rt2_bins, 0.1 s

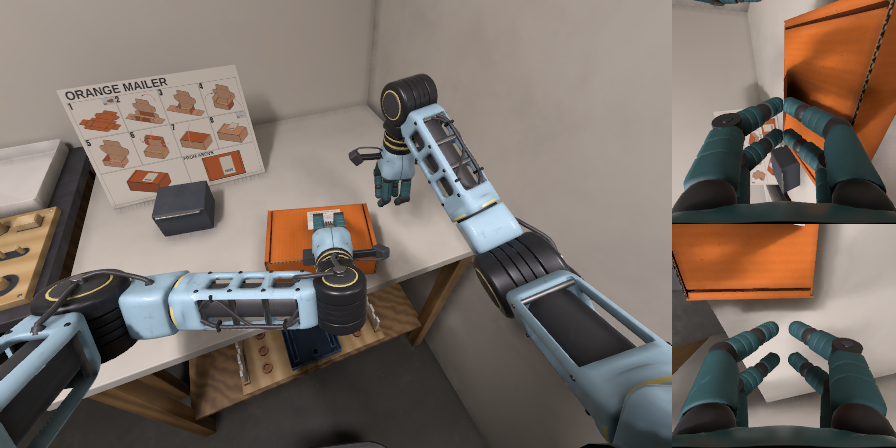R 586 -169 133, 5 0 -100, 100 1 5, 9, tips 18 -12 131, 19 12 131, -19 12 131, -19 -12 131. L 505 -30 135, 91 1 -42, -42 0 -91, 0, tips 18 5 131, 19 -7 131, -19 -7 130, -19 5 130. Base. Head -6 48. Camera 133 -9 565, 66 -7 -75, -10 -100 0

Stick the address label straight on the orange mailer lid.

0 127 145 127 128 128 128 235 128 128 128 128 128 128 128 128 128 128 128 128 127 128 124 128 128 128 255 128 128 128 128 127 128 128 127 128 128 129 128 128 128 128 128 128
